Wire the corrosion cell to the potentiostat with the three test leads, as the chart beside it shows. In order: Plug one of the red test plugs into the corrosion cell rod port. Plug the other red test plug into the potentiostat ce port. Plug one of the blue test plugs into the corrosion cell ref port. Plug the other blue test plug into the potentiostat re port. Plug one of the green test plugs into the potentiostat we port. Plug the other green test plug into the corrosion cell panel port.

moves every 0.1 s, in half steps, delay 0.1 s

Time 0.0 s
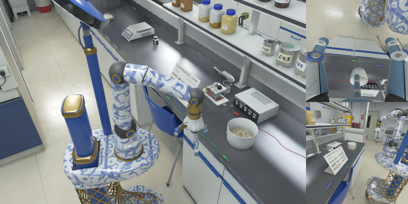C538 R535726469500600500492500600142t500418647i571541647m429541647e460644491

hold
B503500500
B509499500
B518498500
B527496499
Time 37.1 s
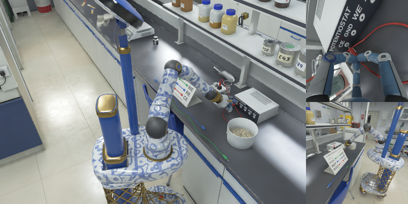C538 R618786598565568533441573465001t500493631i509504634m492503634e519688564

R508500506
R507500503
R507498503
R509498504
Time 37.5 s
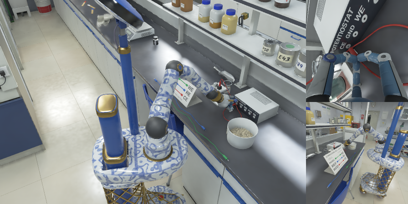C538 R619787599565569533441573465001t500493631i509504634m492503634e521688564

R511500505t500507495i485493488m516492487
R511502505t500508494i484492486m517492486
R511502505t500509493i482491485m519491484
R513500506500500500500
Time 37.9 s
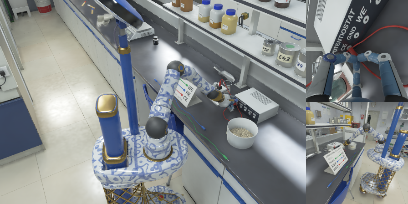C538 R621787600565569533441573465001t500494631i509504634m492503634e522689564

R514500507
R516500508
R515500509
R517500510
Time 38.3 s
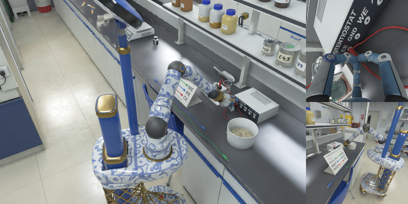C538 R622787600565569533441572465000t500495630i509505634m492505634e524689563

R518500508t500508495
hold
hold
R512502508
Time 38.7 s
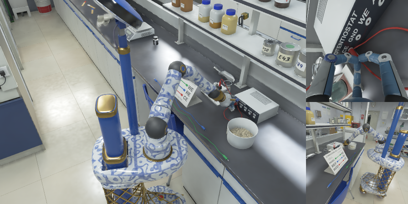C538 R622786601564569533441572465000t500496629i508506634m492506634e525689563

R510500507
R511500505
R511500505
R513500506
R514500507
R515500509
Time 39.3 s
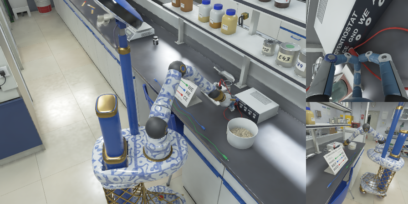C538 R622786601564569533441572465000t500496629i508506634m492506634e525689563

R517500510
R519500511
R522502510
hold
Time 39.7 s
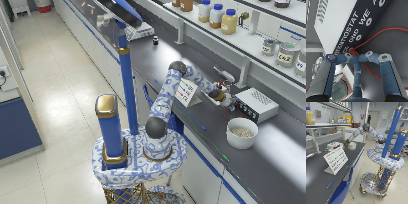C538 R623786601564569533441572465001t500497629i509507633m492507634e525688562

R519502511
hold
hold
hold
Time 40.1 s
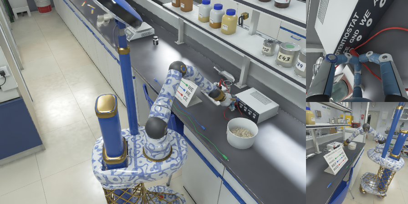C538 R623786601564569533441572465001t500497629i509507633m492507633e526688562

R510504507
R502504501
R496504498
R495502497
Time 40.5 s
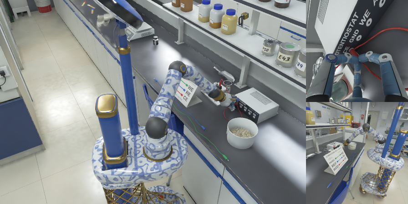C538 R623786601564569533441572465001t500496630i509506634m492506634e525688563

R496502498
Rt500507495i484490486m517490486
Rt500505496i486492488m515492488
hold
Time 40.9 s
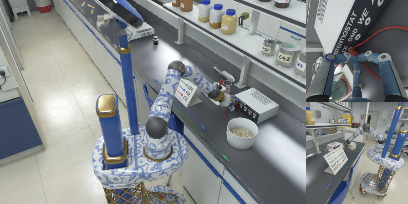C538 R622786600565569533441573465000t500494631i509504634m492504634e524689563

Rt500506496m515492488
hold
R493498497
R482496492499500502500
R481496489i485493488m516492487
R488496492t500509494i484493487m517492486
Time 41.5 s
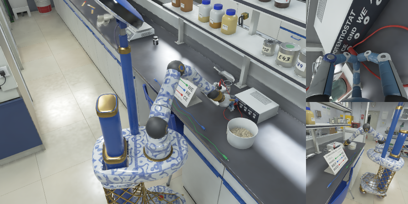C538 R620786600564569533440572465000t500494631i508503634m492503634e522688563

Rt500508494i486494489m514493488
R495498497t500509494i485494488m515492487
Rt500510493i484493487m516492486
Ri484493486m517492485
Rt500511492i483493485m518491484
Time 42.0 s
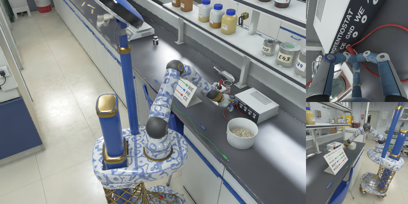C538 R619786599564569533440572465000t500493632i507501633m494502634e521687563

R498498499
Rt500512492
Rt500512491
hold
Ri482492484
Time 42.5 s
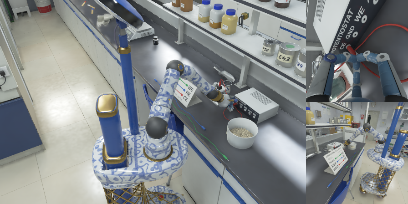C538 R619786599564569533440572465000t500493632i507502633m494502634e522687563

hold
R500498500
hold
R498498499t500511492i483493486m517492485
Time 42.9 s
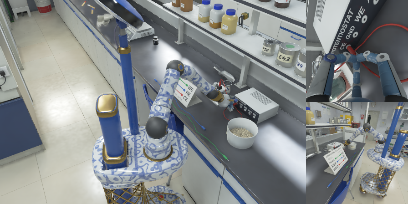C538 R620786599564569533440572465000t500493632i507502633m494502634e522687563

Rt500509494i486495489m514493488
Rt500506496i490497493m511495492
Rt500503498i493499496m507497495
R500500500
Ri493498495
hold
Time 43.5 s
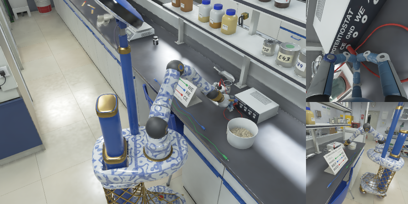C538 R620786599564569533440572465000t500493633i507502634m494503634e522687563

Rt500504498
Ri493498495
Rt500500499i497501497m503499496
Rt500493500i504504498m495504498
Rt500489500i508506498m491506498
R498498499t500490501i509506499m491506499
Ri506504500
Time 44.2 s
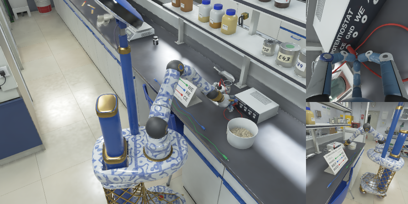C538 R620786599564569533440572465011t500485632i512506632m489506632e522687563

Ri503502501
hold
R500498500
R495494496
R488488492t500497500i502502500m498501500
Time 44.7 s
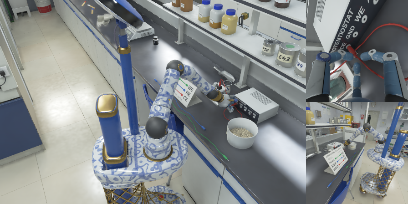C538 R619786599564569533440572465021t500482633i516509633m484509633e522687563

R481480489t500495500i504502500m496502500
R475474486t500496500
R472468485
R474470485i501501500
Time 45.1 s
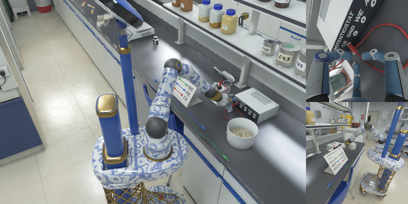C538 R616782597564569533440572465028t500478633i519511633m481511633e518683562

R484482492
hold
hold
R502502501
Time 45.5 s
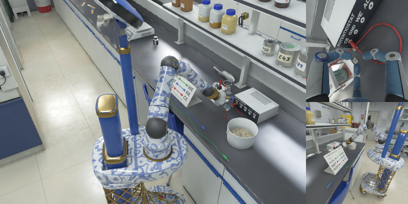C538 R612778595564569533440572465029t500477633i520511633m480511633e514679560

R505506503
R513512506
R516514508
R518516508
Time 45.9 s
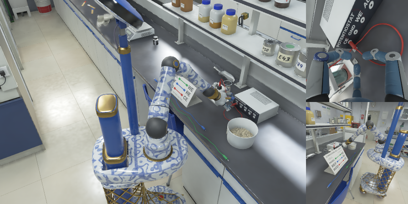C538 R613780596564569533440572465030t500477633i520511633m480511633e516680561

R519518511
R520520509
R517516510
R514512507
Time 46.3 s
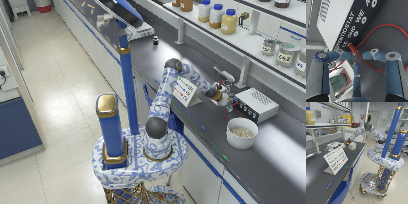C538 R618784598564569533440572465030t500477633i520511633m480511633e520685562

R511508505
R507506503
R505506503
hold
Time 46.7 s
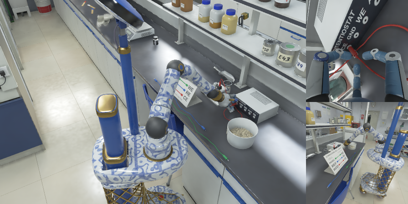C538 R620786599564569533440572465030t500477633i520511633m480511633e522687563

hold
hold
Rt500503500i497498500m503499500
Rt500505500i495497500m504498500
Rt500505500m504498500
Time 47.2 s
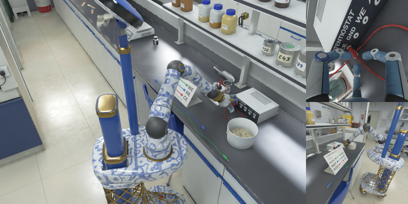C538 R620786599564569533440572465029t500478633i519511633m480511633e523688563

Rt500504500i495497500m504497500
Rt500504500i495497500m504497500
Ri495497500m504497500
Rt500504500i495497500m505498500
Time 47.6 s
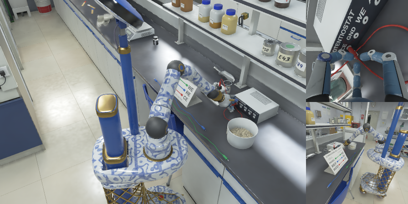C538 R620786599564569533440572465017t500483633i514508633m485508633e523688563

Rt500504500i495497500m505498500
Rt500504500i495497500m505498500
Rt500505500i495497500m505497500
Rt500505500i495497500m504497500
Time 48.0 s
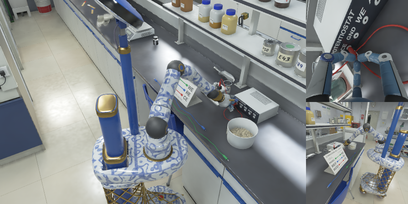C538 R620786599564569533440572465005t500488633i508505633m490506633e523688563

Rt500505500i495497499m505497500
Rt500505500i499500499m500500499
Rt500506499
Rt500507499m500500498
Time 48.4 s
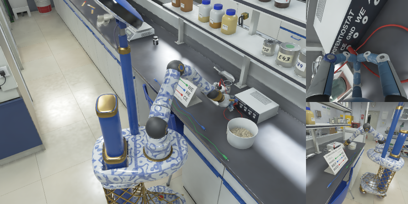C538 R620786599564569533440572465000t500493634i507504635m492505634e522687563

Rt500502498i497497497m502498498
Rt500504496i493494494m507495495
R500500500i492494494
R504500502m506495496
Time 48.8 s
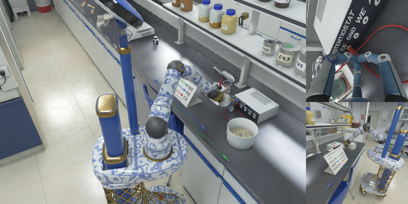C538 R620786599564569533440572465000t500495633i507505634m492505633e523688563

R507498503
R511498505
R514500509
R515500509
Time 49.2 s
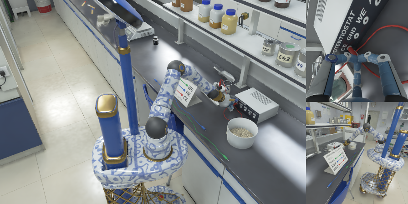C538 R621786599564569533440572465000t500495633i506505634m493505633e523687563

R515500509
R517500510m506495497
R519502511
R519502511t500504498i492492494m506495498
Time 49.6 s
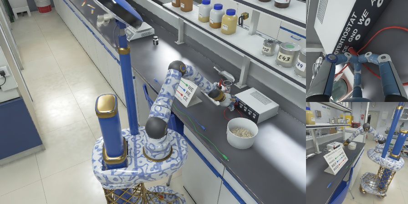C538 R622786600564570533440572465000t500496632i507507634m494506631e525688562

R516504512t500505497i491493493m506494497
R510504507t500505497i492494495
Rt500504498i494494497m505497498
Rt500502499i496495498m503498499
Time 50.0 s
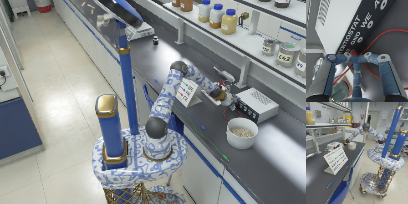C538 R624785601564570533440572465000t500495632i506506633m493504632e527688561

hold
R507506508t500501499m503499499
R500506504t500497499i500498498m499501499
R495504502t500490501i507502500m493505501
R490504498t500486501i511505500m489507501
R488502492t500488500i511506500m489507501
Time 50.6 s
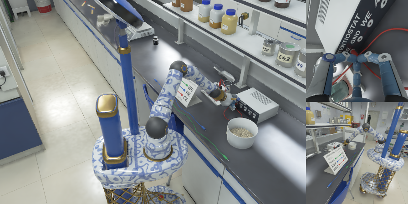C538 R623786601564569533440572465005t500489633i509505632m491505631e526688562

R490500493m492505501
R495498497i503502500m497502500
Rm500500501
Rm501499500
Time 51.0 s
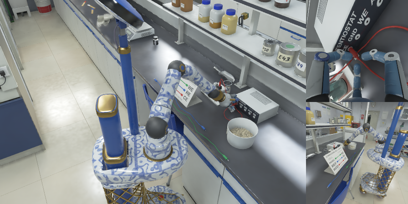C538 R622786600564569533440572465026t500479632i518511632m481511633e524688563

Rt500501500i500499500
hold
Rm501499500
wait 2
R495496497t500497501i502502501m498501500
R489490495
R483480490i502502500
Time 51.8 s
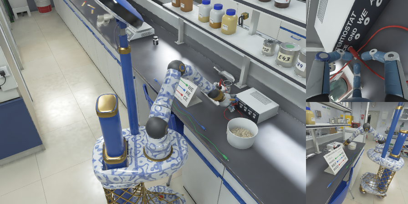C538 R621785600564569533440572465025t500479632i518510633m482510633e523687563

R478474485t500499500
R474468485
R474470485
R482482492
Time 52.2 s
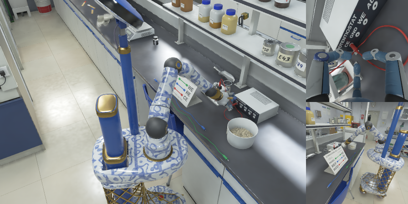C538 R616780597564569533440572465029t500478633i520512632m481511633e519682561

R494494495
hold
R500500500
R498496499
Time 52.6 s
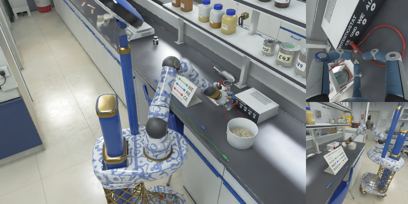C538 R614778596564569533440572465029t500478633i520512632m481511633e516679560

R488486497
R475476493504502502500
R459470489510510507500
R446468488517516515500
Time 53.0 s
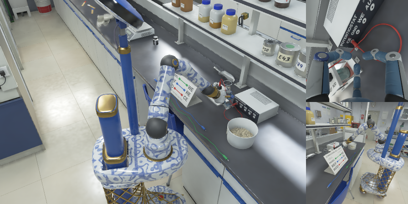C538 R610775595564569534439572467029t500478633i520512632m481511633e514677559

R435472487527524523500
R426476488532530530500
R427480490535534534500
R431482492534534536500
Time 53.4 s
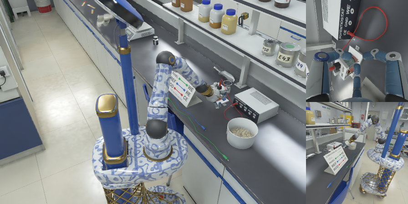C538 R596769593558572537424564494029t500478633i520512632m481511633e509666549

R436484495534536536500
R437482497533538538500
R438484500532538539500
R442482502531538539500
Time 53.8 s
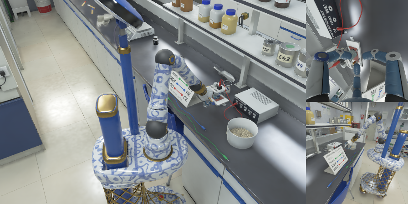C538 R582766593550576541414540530029t500478633i520512632m481511633e508657538

R445482505530538540500
R444482507528540540500
R446482506527540541500
R446482506524540542500
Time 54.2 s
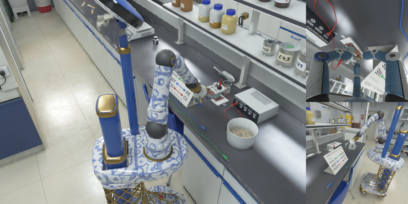C538 R570762594541579545421507560029t500478633i520512632m481511633e508652527

R450482508524540542500
R447482509523540541500
R447480510522540543500
R447480510519540544500
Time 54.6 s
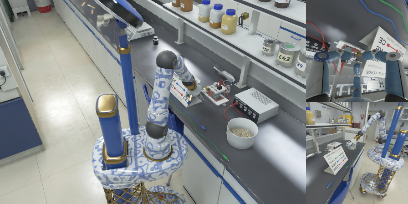C538 R559759595531582548445474579029t500478633i520512632m481511633e509649519

R450480512517542543500
R448480513517542543500
R448480513515540543500
R448480513515540544500
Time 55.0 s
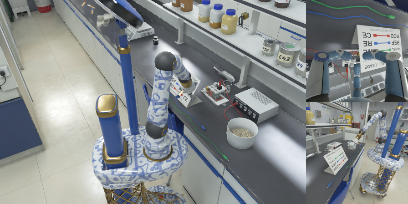C538 R548755598521583552483451586029t500478633i520512632m481511633e508647513

R447478515512540545500
R446478517509542546500
R445476518507542545500
R445476518507540543500
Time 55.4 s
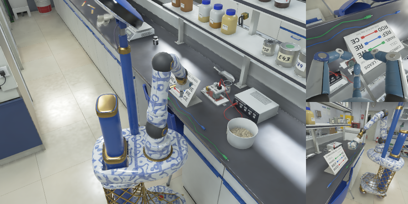C538 R536750601511584554527445579029t500478633i520512632m481511633e504646510

R442472521506540545500
R441470528504538544500
R451470534504534539500
R463470538502530534500
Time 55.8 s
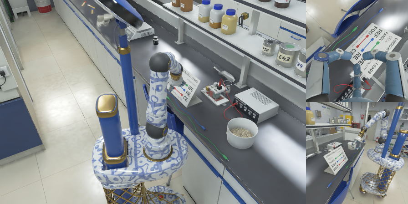C538 R524745606501583556564457564029t500478633i520512632m481511633e501646509

R476474537501524527500
R485478537500516520500
R493484530500512513500
R495490520500508509500
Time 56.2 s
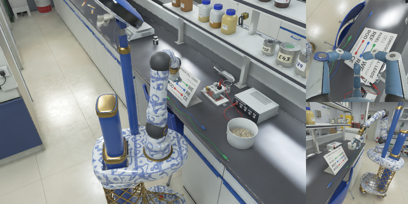C538 R519739614495583556580469552029t500478633i520512632m481511633e502646511

R498494510
hold
R500498500502500501500
hold
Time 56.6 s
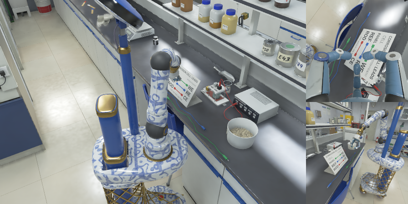C538 R519739616494582557582472550029t500478633i520512632m481511633e503647513

R500500500
hold
B499502500
B497506500
B495511500
